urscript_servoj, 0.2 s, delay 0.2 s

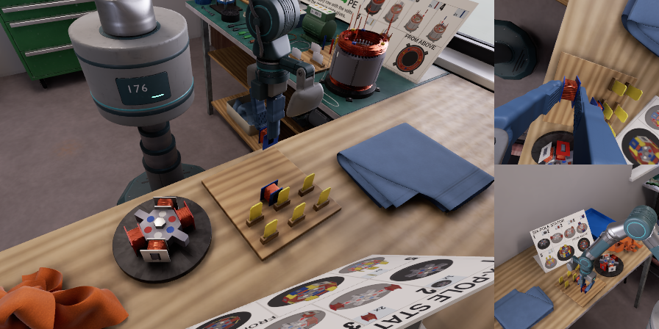R joints -29 39 110 -3 23 104, 510 259 922, 12 4 -99, 95 29 12, 25. Torso joints 257. Camera 994 8 1358, -65 26 -71, 34 94 3
servoj([-0.5036, 0.6850, 1.9232, -0.0485, 0.4096, 1.8174])
rq_move(184)
set_torso([0.257])

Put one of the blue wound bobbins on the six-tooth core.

servoj([-0.3545, 0.6869, 1.8473, 0.0240, 0.4852, 1.5004])
rq_move(201)
